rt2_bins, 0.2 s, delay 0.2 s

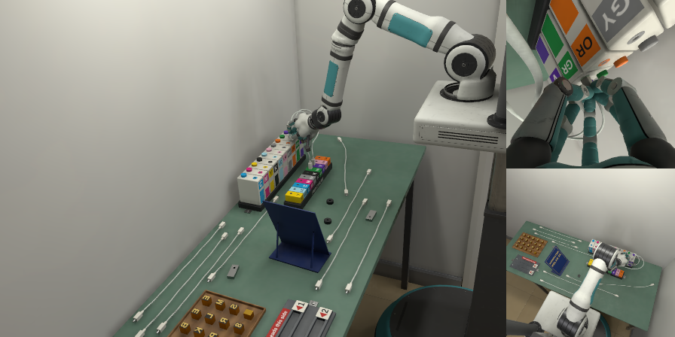R 704 -140 954, 76 -36 -55, 51 -20 84, 2, tips 0 -6 140, 13 -4 146, 9 7 144, -7 6 144, -10 -4 152. Base. Camera -80 1467 1775, 46 -75 -48, -87 -48 -10

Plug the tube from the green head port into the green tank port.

0 128 128 128 128 128 128 212 128 128 128 129 128 128 128 130 129 128 129 129 128 128 128 128 128 128
